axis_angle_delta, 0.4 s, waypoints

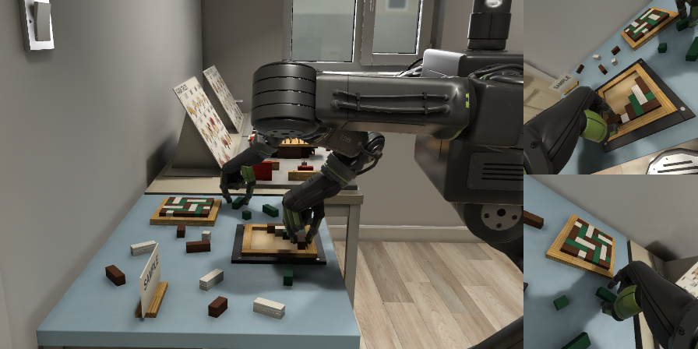R 500 -219 21, 0 0 -100, 98 -21 0, 15, tips 15 25 124, 15 68 125, 6 43 74, -10 40 66, -21 39 60. L 333 28 33, 0 0 -100, -99 -17 0, 4, tips 15 -33 124, 16 -59 125, 7 -45 63, -10 -42 56, -22 -41 51. Base. Camera 318 912 419, 10 -95 -28, -99 -11 1

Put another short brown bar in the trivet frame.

right position: 0.0 0.0 0.0; gripper: 1.6; thumb: 0.0 0.0 0.0; index: 0.0 0.0 0.0; middle: 0.0 0.0 0.0; ring: 0.0 0.1 0.0; little: 0.0 0.0 0.0
left position: -0.4 0.0 -0.4; rotation: -0.54 -0.84 -0.05 0.1; gripper: 0.0; thumb: 0.1 -1.0 -0.3; index: 0.1 1.0 -0.3; middle: 0.0 0.0 0.0; ring: 0.0 0.0 0.0; little: 0.0 0.0 0.0
base: 0.0 0.0 0.0
